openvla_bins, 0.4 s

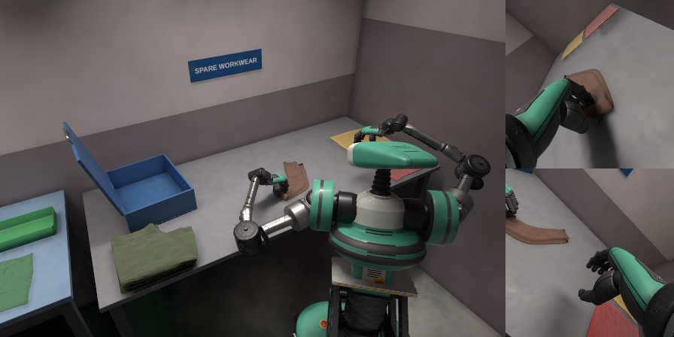R 524 -102 1577, -10 74 67, -66 -55 51, 48, tips 15 15 125, 21 79 126, 4 78 126, -13 79 121, -27 81 109. L 139 119 1604, 17 73 67, -73 55 -41, 27, tips 15 -26 124, 21 -67 126, 4 -68 125, -13 -68 122, -28 -70 109. Base. Camera 1003, -4 -84 -55

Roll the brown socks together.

128 128 128 128 128 128 127 128 128 128 128 128 128 128 128 128 128 128 128 128 128 128 131 127 130 129 128 127 38 128 124 128 128 134 128 128 133 128 128 134 128 128 134 128 128 128 128
